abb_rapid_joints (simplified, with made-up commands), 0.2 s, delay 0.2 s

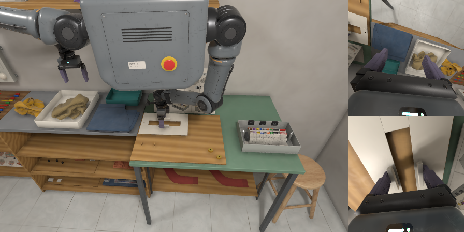R joints 5 0 -42 71 -12 -74 149, 343 7 36, 1 0 -100, 100 -10 1, 84. L joints -12 102 -5 128 -69 -1 129, 310 436 378, 0 0 -100, 0 100 0, 94. Torso joints 741. Base. Camera -668 -65 926, 77 0 -64, -2 -100 -3
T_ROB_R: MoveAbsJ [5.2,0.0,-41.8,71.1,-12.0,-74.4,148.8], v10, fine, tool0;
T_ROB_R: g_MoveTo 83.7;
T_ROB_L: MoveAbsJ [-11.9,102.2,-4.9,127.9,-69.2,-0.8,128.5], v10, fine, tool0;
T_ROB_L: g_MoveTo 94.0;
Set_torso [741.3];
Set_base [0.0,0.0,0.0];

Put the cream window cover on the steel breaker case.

T_ROB_R: MoveAbsJ [3.6,0.5,-40.5,77.0,-12.6,-78.9,148.3], v150, fine, tool0;
T_ROB_R: g_MoveTo 73.5;
T_ROB_L: MoveAbsJ [-12.0,102.2,-4.9,127.9,-69.2,-0.8,128.5], v10, fine, tool0;
